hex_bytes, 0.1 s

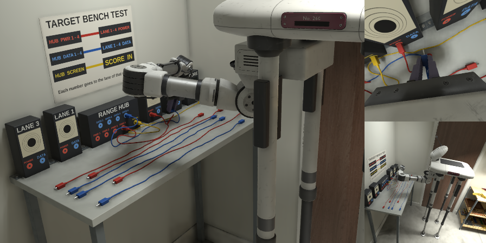R -82 537 1616, -28 90 34, 77 0 64, 15. Base. Camera 1450, -2 35 94, 100 7 0

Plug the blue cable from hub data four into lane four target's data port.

81D7DB8468397FD787FFF800800800
